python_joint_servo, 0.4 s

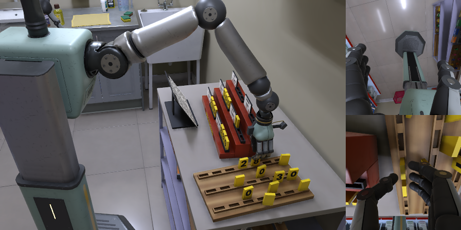R joints -10 122 -92 90 13 31 -105, 54 -766 99, -1 -1 -100, -94 -35 1, 20, tips 0 -19 145, 23 18 147, 0 18 147, -23 18 147. L joints 156 33 -116 121 -75 53 -97, 381 151 433, 0 0 -100, 0 -100 0, 126, tips 0 76 145, 23 -74 147, 0 -74 147, -23 -74 147. Torso joints 794. Base. Camera -849 -524 890, 82 8 -57, 9 -100 0
right.servo_j([-0.171, 2.132, -1.601, 1.572, 0.224, 0.542, -1.830])
right.gripper.move(0.020)
right.move_thumb(0.000, -0.019, 0.145)
right.move_index(0.023, 0.018, 0.147)
right.move_middle(0.000, 0.018, 0.147)
right.move_ring(-0.023, 0.018, 0.147)
left.servo_j([2.726, 0.583, -2.016, 2.118, -1.303, 0.926, -1.697])
left.gripper.move(0.126)
left.move_thumb(0.000, 0.076, 0.145)
left.move_index(0.023, -0.074, 0.147)
left.move_middle(0.000, -0.074, 0.147)
left.move_ring(-0.023, -0.074, 0.147)
torso.move(0.794)
base.move(0.000, 0.000, 0.000)

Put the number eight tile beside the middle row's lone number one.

right.servo_j([-0.175, 2.075, -1.589, 1.550, 0.217, 0.503, -1.832])
right.move_middle(0.000, 0.019, 0.147)
left.servo_j([2.726, 0.584, -2.017, 2.119, -1.303, 0.925, -1.698])
